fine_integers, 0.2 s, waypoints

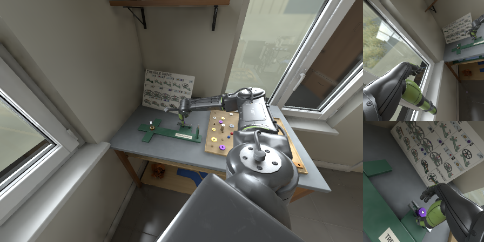R 489 -525 57, -2 -2 -100, 74 -68 0, 45, tips 11 14 124, 24 74 125, 6 74 126, -10 40 66, -21 39 59. L 205 270 500, 24 -11 -97, -87 43 -26, 96, tips 15 12 123, 21 -106 124, 4 -106 125, -13 -107 122, -28 -104 102. Base. Head -48 42. Camera 76 -63 617, 50 -55 -67, -74 -67 0
48911,-52490,5746,28666,12602,-369,4509,1106,1405,12433,2386,7410,12532,635,7418,12555,-978,3994,6575,-2119,3863,5905,20527,27007,49967,-15709,25298,-3263,9600,1505,1200,12308,2111,-10566,12423,397,-10620,12530,-1256,-10690,12154,-2816,-10437,10222,0,0,0,-8364,7338

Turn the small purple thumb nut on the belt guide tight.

48193,-51415,5828,28654,12508,-306,3924,1580,1987,12430,2359,7374,12506,626,7390,12533,-988,4073,6531,-2087,3868,5907,20634,27081,49932,-15708,25305,-3255,9600,1503,1196,12309,2112,-10564,12425,397,-10617,12530,-1257,-10691,12154,-2817,-10435,10223,1,-1,5,-8359,7339
